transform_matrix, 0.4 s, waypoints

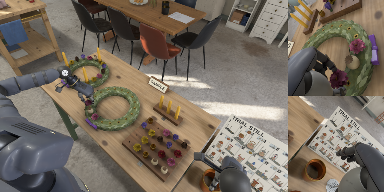R 469 -363 216, 0 0 -100, 100 0 0, 96, tips 15 -12 123, 21 106 124, 4 106 125, -13 107 122, -28 104 102. L 429 394 55, 0 0 -100, -48 88 0, 18, tips 15 -24 124, 15 -70 125, 7 -45 63, -10 -42 56, -22 -42 51. Base. Camera 104 -287 869, 53 42 -73, 65 -76 4
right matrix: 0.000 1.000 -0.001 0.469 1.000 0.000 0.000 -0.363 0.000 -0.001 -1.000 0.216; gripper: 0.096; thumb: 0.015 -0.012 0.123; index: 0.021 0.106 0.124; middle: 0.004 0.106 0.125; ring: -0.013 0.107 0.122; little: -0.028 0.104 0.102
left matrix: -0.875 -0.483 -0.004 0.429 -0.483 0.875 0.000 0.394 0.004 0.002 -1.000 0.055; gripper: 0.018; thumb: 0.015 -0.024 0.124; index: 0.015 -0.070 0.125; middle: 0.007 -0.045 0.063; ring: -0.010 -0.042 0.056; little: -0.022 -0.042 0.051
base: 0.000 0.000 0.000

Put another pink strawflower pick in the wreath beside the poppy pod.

left matrix: -0.875 -0.484 -0.002 0.430 -0.484 0.875 0.000 0.394 0.001 0.001 -1.000 0.029; gripper: 0.002; thumb: 0.016 -0.032 0.123; index: 0.016 -0.062 0.123; ring: -0.011 -0.042 0.056; little: -0.021 -0.042 0.050
